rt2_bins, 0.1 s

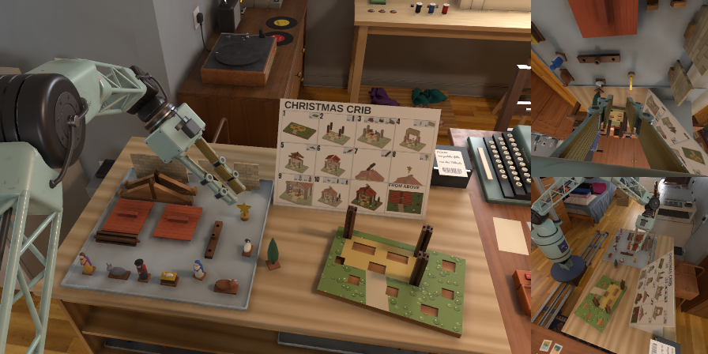R 948 -57 130, -15 -67 -72, 98 -20 -2, 33. Base. Camera 185 -286 888, 73 13 -67, 16 -99 -2

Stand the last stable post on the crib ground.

0 125 136 129 140 128 129 207 128 128 128
